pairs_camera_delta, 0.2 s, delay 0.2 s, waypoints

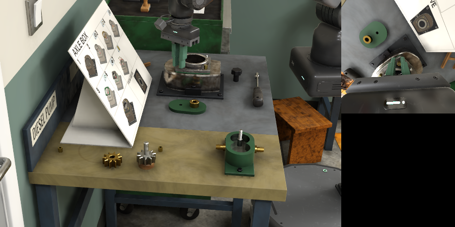R 26 -155 1647, -3 88 48, -78 -32 53, 14. Base. Camera 1608, 2 -88 -48

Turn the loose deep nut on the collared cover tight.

position x=-9 y=+0 z=-1 rotation rx=+0.4 ry=+0.9 rz=-0.4 grip=-1 | base forward=-1 left=+0 turn_left=+0.0
